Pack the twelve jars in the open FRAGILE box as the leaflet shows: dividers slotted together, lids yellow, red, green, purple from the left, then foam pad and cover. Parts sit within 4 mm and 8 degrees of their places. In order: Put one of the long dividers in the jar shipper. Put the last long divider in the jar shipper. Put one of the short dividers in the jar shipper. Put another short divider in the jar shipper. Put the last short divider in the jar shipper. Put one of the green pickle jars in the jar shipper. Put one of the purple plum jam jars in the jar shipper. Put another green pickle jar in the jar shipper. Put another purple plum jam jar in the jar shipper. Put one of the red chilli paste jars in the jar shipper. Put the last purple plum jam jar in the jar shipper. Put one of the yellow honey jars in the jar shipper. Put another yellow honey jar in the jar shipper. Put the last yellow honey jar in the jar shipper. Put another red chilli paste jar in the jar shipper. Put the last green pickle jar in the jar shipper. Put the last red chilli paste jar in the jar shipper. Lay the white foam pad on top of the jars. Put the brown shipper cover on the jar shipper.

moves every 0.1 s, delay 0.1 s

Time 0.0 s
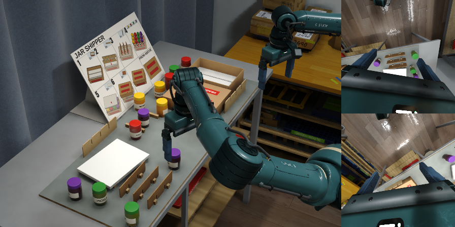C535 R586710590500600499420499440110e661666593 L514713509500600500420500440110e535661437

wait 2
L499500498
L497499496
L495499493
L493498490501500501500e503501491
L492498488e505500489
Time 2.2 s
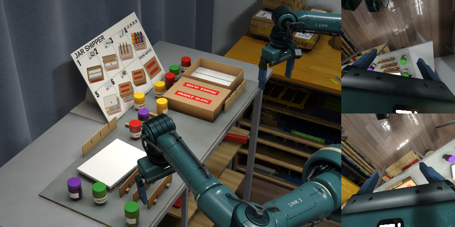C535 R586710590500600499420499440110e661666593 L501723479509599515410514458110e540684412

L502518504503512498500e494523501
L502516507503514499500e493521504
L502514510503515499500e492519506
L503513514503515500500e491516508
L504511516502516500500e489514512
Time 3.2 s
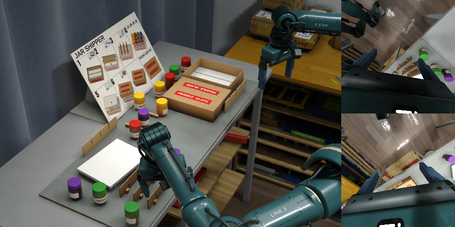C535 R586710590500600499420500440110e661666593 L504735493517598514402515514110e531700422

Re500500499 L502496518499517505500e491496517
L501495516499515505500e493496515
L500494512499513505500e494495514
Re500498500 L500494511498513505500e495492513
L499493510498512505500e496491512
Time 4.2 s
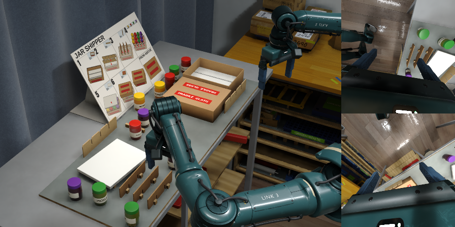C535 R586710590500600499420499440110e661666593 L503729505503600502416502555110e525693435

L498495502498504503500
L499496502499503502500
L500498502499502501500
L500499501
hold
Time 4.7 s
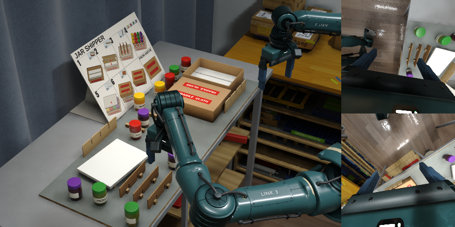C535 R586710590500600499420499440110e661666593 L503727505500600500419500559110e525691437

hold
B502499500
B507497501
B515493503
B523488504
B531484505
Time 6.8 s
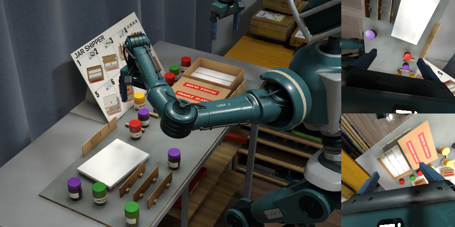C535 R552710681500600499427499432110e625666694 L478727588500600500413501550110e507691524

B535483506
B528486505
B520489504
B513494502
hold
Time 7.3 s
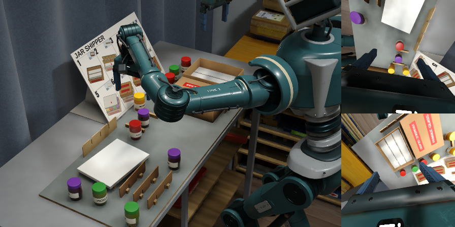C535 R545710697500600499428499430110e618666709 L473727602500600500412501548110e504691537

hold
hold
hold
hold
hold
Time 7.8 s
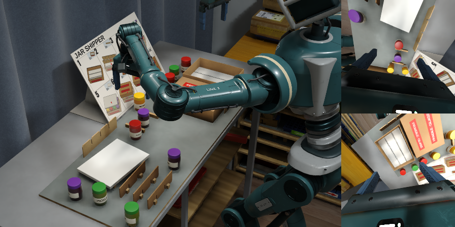C535 R544710697500600499428499430110e618666709 L473727602500600500412500548110e503691537

hold
R502504497500503500495 L493507499500500500488
R505509495500507500486 L484515498500500500464
R508515492500511500500 L474524497
R511519489500515500489 L467530496500500500460
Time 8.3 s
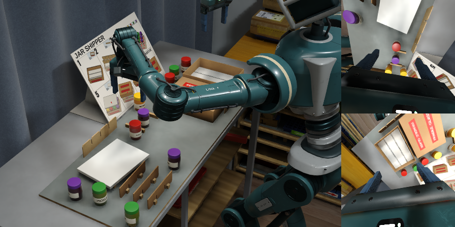C535 R546713695500600499422500437096e620667711 L466733601501600500412501548090e503692538

R512521487500517500500 L463535496500500500460
R512522487500518500488 L461537496500501501460
R512522487500518500500 L462536496501501501460
R512522487500518500488 L466532496501500501460
R513522486500518500500 L474524497500500501461
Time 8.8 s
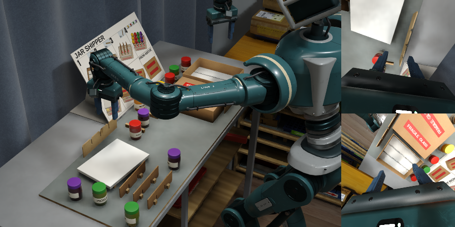C535 R553725688500600500406500466067e624668714 L447751599501600500413501549045e499696546

R513522486499518500487 L483516498
R513522487499518500500e504500502 L491508499
R512522487500518500487
R513522486500518500500
R513522486500518500488
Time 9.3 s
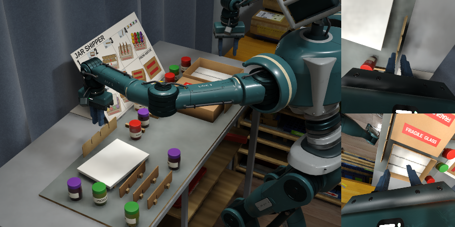C535 R560737680500600500400500500043e626669715 L442756598500600500413500549015e498697549

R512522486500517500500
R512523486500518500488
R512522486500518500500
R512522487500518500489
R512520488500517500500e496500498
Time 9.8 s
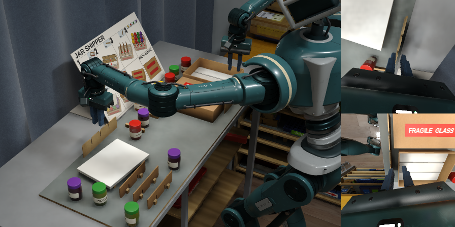C535 R567749673500600500406500533014e625670715 L442756598500600500413500549015e498697549

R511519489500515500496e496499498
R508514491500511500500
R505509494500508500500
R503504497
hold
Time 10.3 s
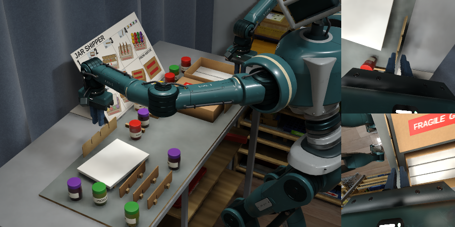C535 R571756669500600500413500550010e623671714 L442756598500600500413500549015e498697549

hold
hold
R496503494
R493507488
R494511489
R497515494
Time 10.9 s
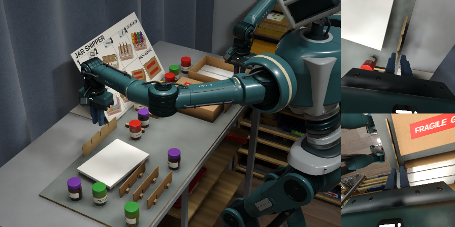C535 R569758665500600500413500550010e618672712 L442756598500600500413500549015e498697549

R499516498
R499516500
R500514500
R500512500
R500508500
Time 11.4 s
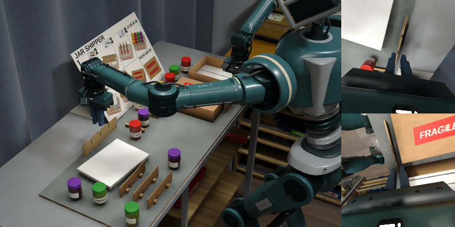C535 R568766664500600500413500550010e615676712 L442756598500600500413500549015e498697549

hold
hold
R500499500500500500490
hold
hold
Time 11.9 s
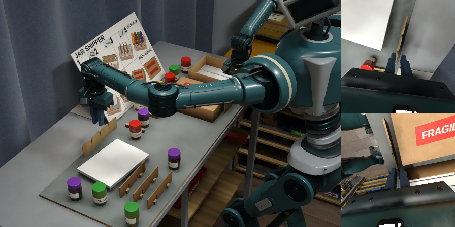C535 R568767664500600500413500550003e615677712 L442756598500600500413500549015e498697549

hold
R500499500
R500490500
R500480500
R500472500e509482498
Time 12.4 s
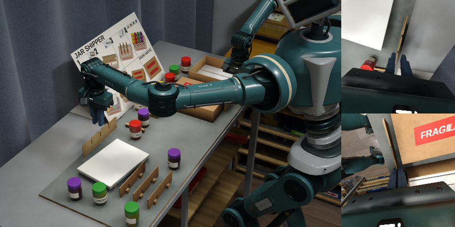C535 R568763664500600500413500550002e617675712 L442756598500600500413500549015e498697549

R500468500
R500466501500502500500
R499469503500505500500
R496481507500511500500
R494494511500516500500
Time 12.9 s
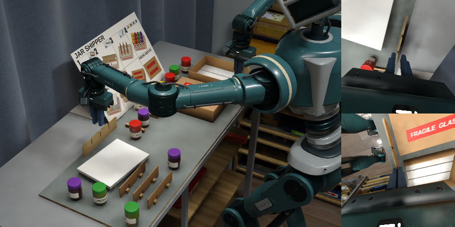C535 R568747666500600500418500557002e622667712 L442756598500600500413500549015e498697549

R493501512500518500500
R494502512500518500500
R494501512500518500500
R494501512500518500500
R493501512500518501500
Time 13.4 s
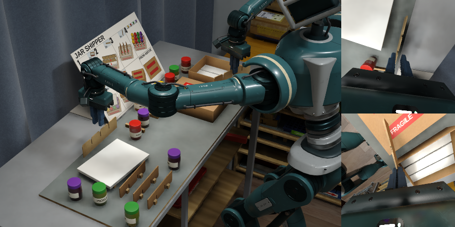C535 R564748673500600500442500581002e623667712 L442756598500600500413500549015e498697549

R493501512500518501500e501497499
R493501512500518500500e500496498
R494500512500518500500
R494500512500518500500
R494501512500518500500
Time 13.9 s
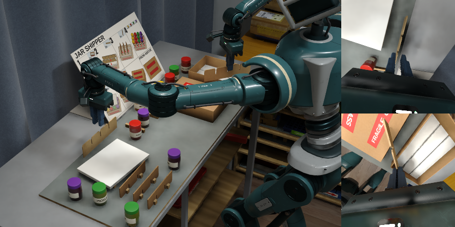C535 R561748679500600500473500596002e623666712 L442756598500600500413500549015e498697549

R493501512500518500500
R493501512501518500500
R494501512501518500500
R494500512500518501500
R494500512500518501500
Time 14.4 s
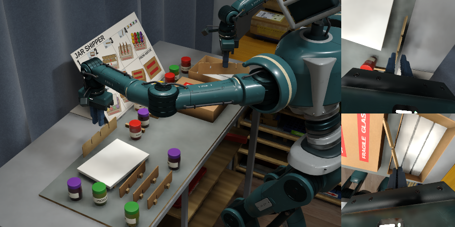C535 R557749686500600500506500600002e623666712 L442756598500600500413500549015e498697549

R493501513500518500500
R493501512500518500500
R494501512500518500500
R494501511500517500500
R494501510500516500500
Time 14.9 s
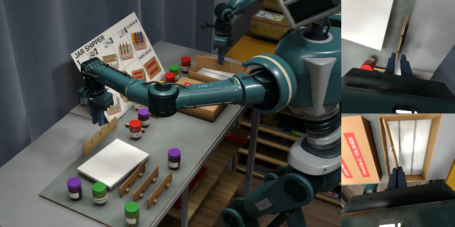C535 R553749692500600500539500592002e621667712 L442756598500600500413500549015e498697549

R496501508500512500500
R498500505500507501500e499497498
R499500502500504500500
hold
hold
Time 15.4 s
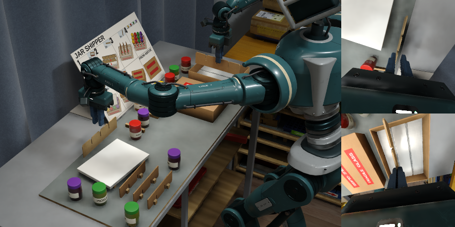C535 R552750695500600500551500586002e621666711 L442756598500600500413500549015e498697549

hold
hold
R500502501501499502500
R500504501502499504500
R500505500
R500506500501500501500
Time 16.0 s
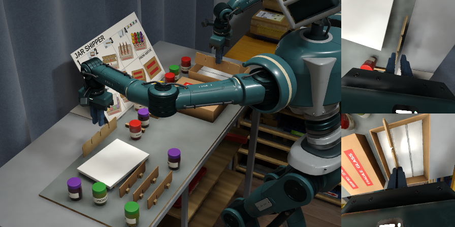C535 R552751695497600502550500586002e622666711 L442756598500600500413500549015e498697549

R500506500
R501505499
R501504499
R501505500
R500506500
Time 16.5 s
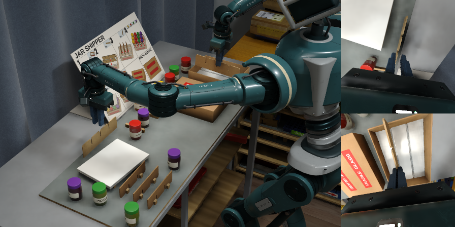C535 R552754695497600502551500586002e621667711 L442756598500600500413500549015e498697549

R500506500499500499500
R499505501499500498500
R499505501499500498500
R499505501499500498500
R499506500
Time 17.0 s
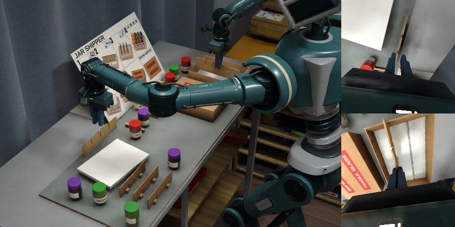C535 R552757695500600501550500586002e619670712 L442756598500600500413500549015e498697549

R500506500
R500506500
R500505500
R500505500
R500506500
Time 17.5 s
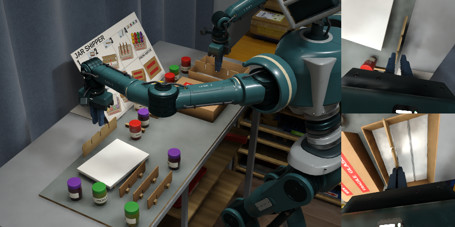C535 R552760695500600500550500586002e618671712 L442756598500600500413500549015e498697549

R500506500
R500506500
R500506500
R500505500
R500505500
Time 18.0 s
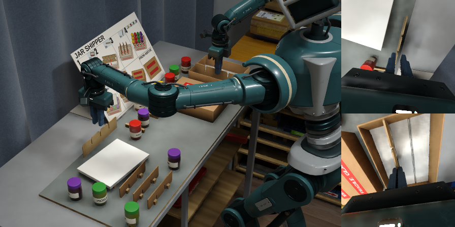C535 R552763695500600500550500586002e617673712 L442756598500600500413500549015e498697549

R500506500
R500506501
R500506501
R500504500
hold
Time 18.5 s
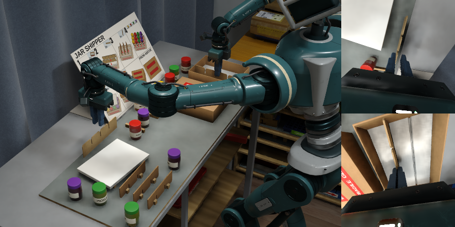C535 R552765695500600500550500586002e616674712 L442756598500600500413500549015e498697549

hold
R500502500500500500511 L501509501
R500500500 L502517502
R500492500e500499500 L501521501e500502501
R501480500e507487499 L500519501
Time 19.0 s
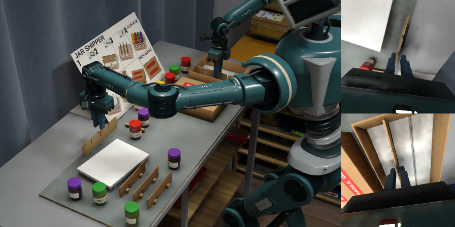C535 R552765695501600500550500586013e617674712 L442762599500600500413500549015e498699549

R505468501 L500516501
R512462504500500500510 L501513500500500500485
R526472512 L500508500
R540486518500500500510 L500500500
R547496521 L500489500
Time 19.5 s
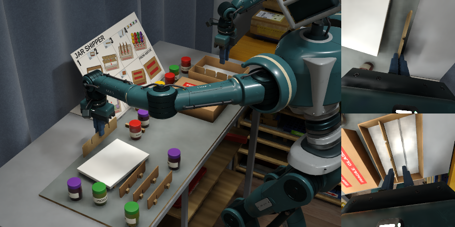C535 R563750700500600500550500586031e631665715 L442767599500600500413500549003e498700550

R549499521500500500509e552506516 L501479500
R548501521e553513515 L503470502500499500500
R548501521500500500509e555519513 L506465506500498500500
R548501521e555521508 L514466514500494500500
R547501521499500499508e555525504 L524473522500490500500
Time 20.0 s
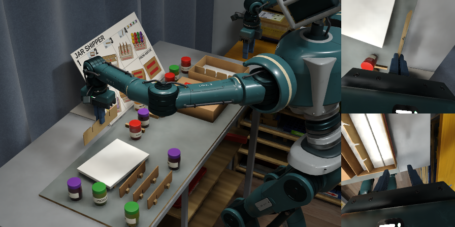C535 R589750712499600500551500586049e661672722 L445752602500600500411500545002e498695548

R544501520 L533484530500487500500
R540501518500500499503 L538493535500485499500
R530500513e534516495 L540498537500484499500
R520500509e523517497 L540500538500484499500
R510501505e512509498 L541501539500484499500
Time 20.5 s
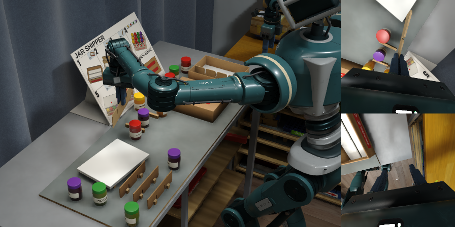C535 R608750720500600500551500586060e682683721 L465747621500600500402500519002e497693553

L541501538501484499500e496496522
L540500537501483500500e497494522
L540500538500483500500e497495528
L541500538500483499500e498495531
L541500538500484499500
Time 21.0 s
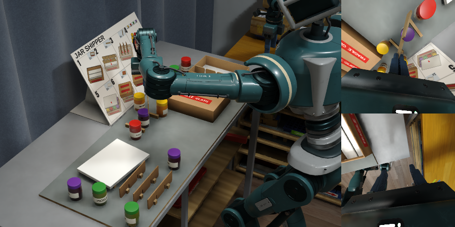C535 R608750721500600500551500586060e683683721 L487747641500600500401500488002e496691567

L541500538501484500500
L541500538501483500500
L541500539500483499500
L541500539500483499500e508496542
L541500538500483500500e511495541
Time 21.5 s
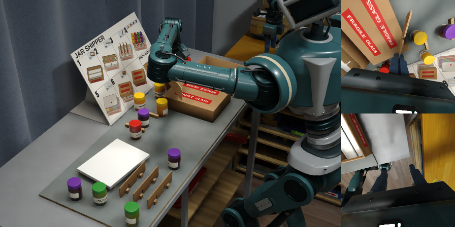C535 R608750721500600500551500586060e683683721 L510747662500600500409500458002e498689588

L541500537501484500500e514495542
L541500537501484500500e517497542
L540500538500483500500e520499541
L541500538500484499500e524499542
L541500538500484499500e527498540
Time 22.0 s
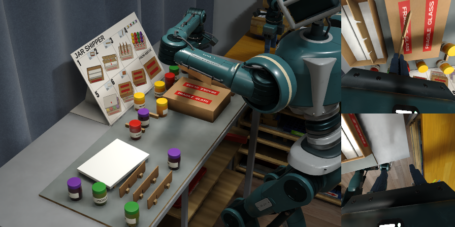C535 R608750721500600500551500586060e683683721 L532747683500600499426500433002e508688612

L541500537501484500500
L541501537501484500500
L539502536500486500500
L534503532500489500500
L526504524501493500500
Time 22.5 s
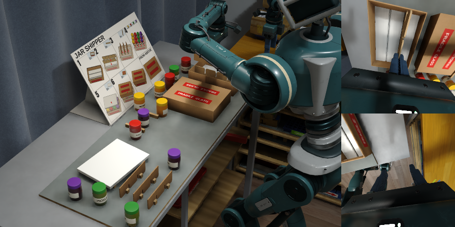C535 R608750721500600500551500586060e683683721 L552748702500600499447499415002e527690632

L517504516
L508503508
L502501503
hold
hold
L500500500
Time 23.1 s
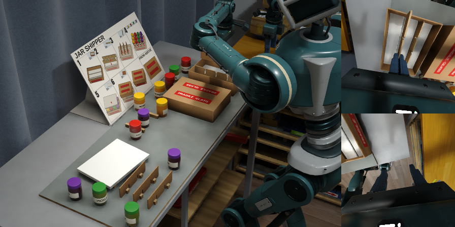C535 R608750721500600500551500586060e683683721 L557749707500600500449500414002e532691636

L501502500501500502500
L501504500502500504500
L501505500e501496500
L500505500
L501505500
